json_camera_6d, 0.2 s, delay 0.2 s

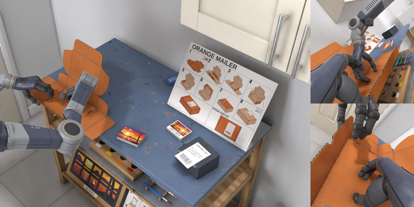R -351 14 1819, 0 73 68, -63 -53 57, 39, tips 15 20 125, 23 74 126, 6 74 125, -10 41 66, -22 39 59. L -478 -22 1776, 60 61 51, -80 41 44, 66, tips 17 -3 124, 24 -85 125, 6 -85 125, -10 -40 66, -22 -39 60. Base. Camera 2039, 0 -74 -68
{"right": {"position": [-0.351, 0.014, 1.819], "rotation": [-0.775, 0.429, -0.464, -0.631, -0.526, 0.570], "gripper": 0.039, "thumb": [0.015, 0.020, 0.125], "index": [0.023, 0.074, 0.126], "middle": [0.006, 0.074, 0.125], "ring": [-0.010, 0.041, 0.066], "little": [-0.022, 0.039, 0.059]}, "left": {"position": [-0.478, -0.022, 1.776], "rotation": [-0.061, 0.676, -0.735, -0.799, 0.409, 0.442], "gripper": 0.066, "thumb": [0.017, -0.003, 0.124], "index": [0.024, -0.085, 0.125], "middle": [0.006, -0.085, 0.125], "ring": [-0.010, -0.040, 0.066], "little": [-0.022, -0.039, 0.060]}, "base": [0.000, 0.000, 0.000]}

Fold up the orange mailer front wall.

{"right": {"position": [-0.352, 0.022, 1.824], "rotation": [-0.773, 0.428, -0.469, -0.635, -0.519, 0.572], "gripper": 0.042, "thumb": [0.015, 0.018, 0.124], "index": [0.024, 0.076, 0.126], "middle": [0.007, 0.076, 0.126], "ring": [-0.010, 0.041, 0.066], "little": [-0.021, 0.039, 0.059]}, "left": {"position": [-0.444, -0.041, 1.805], "rotation": [-0.197, 0.665, -0.720, -0.820, 0.292, 0.493], "gripper": 0.047, "thumb": [0.013, -0.015, 0.124], "index": [0.024, -0.085, 0.125], "middle": [0.006, -0.085, 0.125], "ring": [-0.010, -0.040, 0.066], "little": [-0.021, -0.039, 0.060]}, "base": [0.000, 0.000, 0.000]}
